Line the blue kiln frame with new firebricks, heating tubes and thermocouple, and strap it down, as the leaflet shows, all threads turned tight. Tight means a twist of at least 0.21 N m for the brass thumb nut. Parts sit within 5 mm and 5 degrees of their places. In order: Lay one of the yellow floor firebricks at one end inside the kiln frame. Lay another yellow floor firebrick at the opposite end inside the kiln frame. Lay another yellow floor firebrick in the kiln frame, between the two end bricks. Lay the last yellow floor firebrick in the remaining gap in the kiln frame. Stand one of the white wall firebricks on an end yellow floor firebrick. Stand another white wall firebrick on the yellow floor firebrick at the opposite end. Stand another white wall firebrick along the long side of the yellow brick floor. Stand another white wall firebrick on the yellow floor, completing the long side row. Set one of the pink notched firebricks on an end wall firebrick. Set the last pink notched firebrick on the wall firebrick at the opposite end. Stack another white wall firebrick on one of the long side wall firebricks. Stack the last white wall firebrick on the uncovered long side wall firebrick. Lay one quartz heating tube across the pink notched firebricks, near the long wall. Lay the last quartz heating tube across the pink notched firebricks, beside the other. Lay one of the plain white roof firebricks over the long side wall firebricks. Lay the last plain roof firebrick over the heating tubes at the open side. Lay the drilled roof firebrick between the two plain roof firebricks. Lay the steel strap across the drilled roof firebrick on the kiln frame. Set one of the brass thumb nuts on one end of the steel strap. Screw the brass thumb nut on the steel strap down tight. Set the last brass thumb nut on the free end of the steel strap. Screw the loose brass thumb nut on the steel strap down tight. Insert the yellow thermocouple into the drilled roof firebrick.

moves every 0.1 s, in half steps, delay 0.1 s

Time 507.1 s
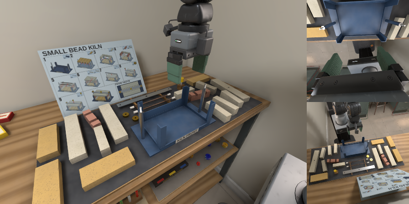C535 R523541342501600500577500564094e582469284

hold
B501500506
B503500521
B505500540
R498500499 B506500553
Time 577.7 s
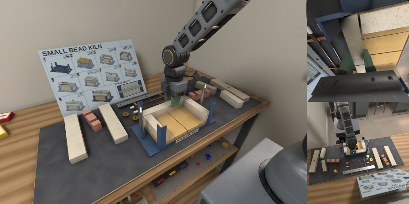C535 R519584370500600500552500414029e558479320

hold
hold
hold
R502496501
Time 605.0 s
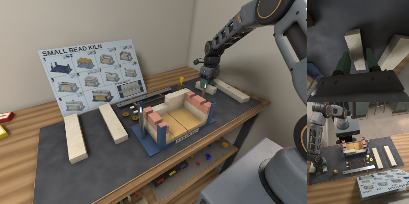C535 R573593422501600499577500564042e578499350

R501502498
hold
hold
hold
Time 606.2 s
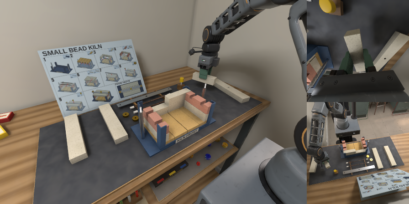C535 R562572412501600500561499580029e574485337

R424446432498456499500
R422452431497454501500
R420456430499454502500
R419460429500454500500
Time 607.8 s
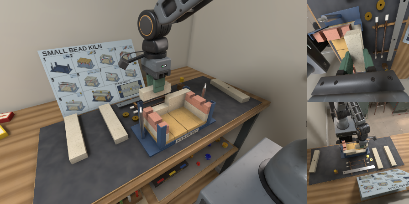C535 R502563359501600500448501585029e558475309

hold
hold
R500498500
R500500500
R500508500502500501500
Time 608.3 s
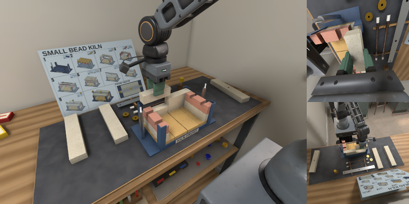C535 R502564359501600500448501586029e558475309

R500516500
R496514502
R495510501
R495512501
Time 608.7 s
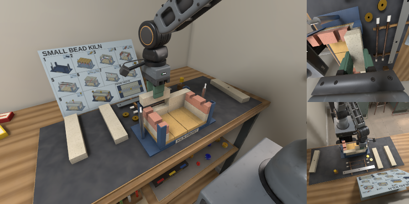C535 R501567359500600500448500586029e557475310

R497514501
R500520500
R501528498
R500532500
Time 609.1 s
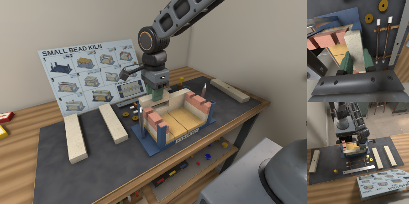C535 R501571359500600500448500586029e555477312

R500528500
R499520502
R500514500
hold
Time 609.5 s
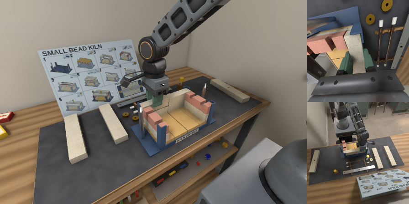C535 R501576359500600500448500586029e553478313

hold
hold
R499500502500500500510
hold
hold
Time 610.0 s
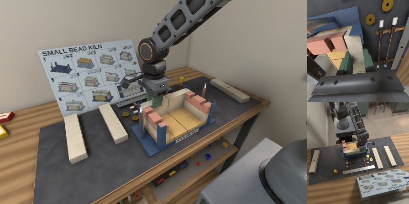C535 R501577359500600500448500586035e553478313

hold
R502490501
R502472501
R502458520500500500492
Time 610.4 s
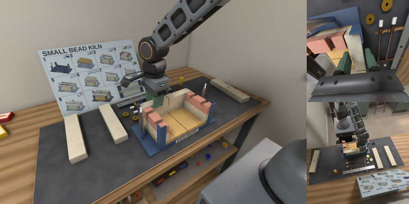C535 R501574360500600500448500586039e554477313

R504456553
R505476582
R507510599
R506550589
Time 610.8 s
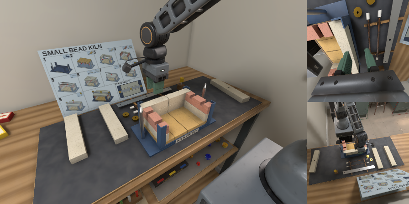C535 R502569375500600500448500586031e553481320

R504582560
R502586532
R502566513
R501540503
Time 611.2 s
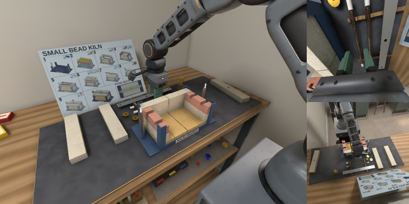C535 R503585384500600500448500586031e548489329

R501516498
R499504497
hold
hold
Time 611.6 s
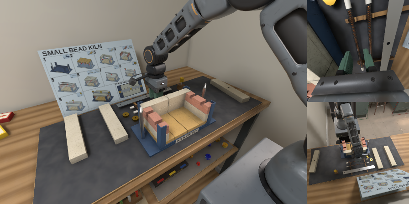C535 R503588384500600500448500586031e547490330

R500516500
R500532500
R500542500
R500540500
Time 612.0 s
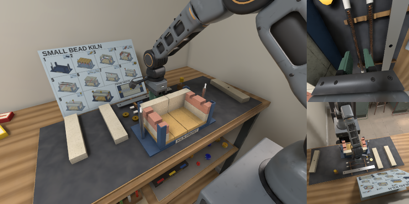C535 R503593384500600500448500586031e546492332

R500528500
R500516500500500500497
hold
R500502500
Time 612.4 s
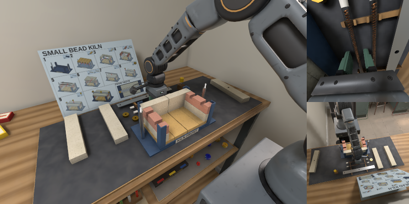C535 R503598384500600500448500586031e544494333

hold
R500500500500500500497
hold
R500500500500500500497
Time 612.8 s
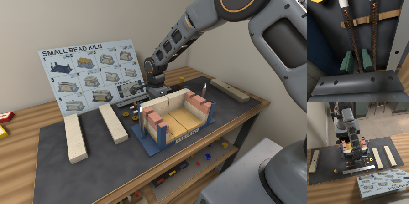C535 R503598384500600500448500586025e544494333

hold
R500500500500500500497
hold
R500500500500500500497
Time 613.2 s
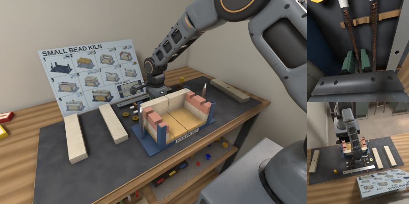C535 R503598384500600500448500586019e544494333

hold
R500500500500500500497
hold
R500500500500500500497
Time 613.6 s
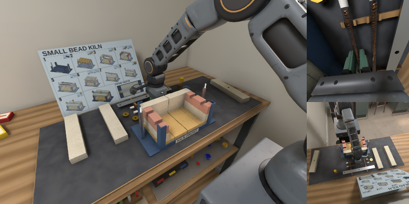C535 R503598384500600500448500586013e544494333

hold
R500500500500500500497
hold
R500496500
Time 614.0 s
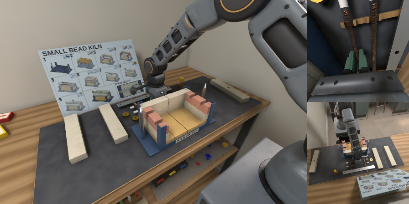C535 R503598384500600500448500586010e544494333

R500476500
R500450500
R502416497
R507392488
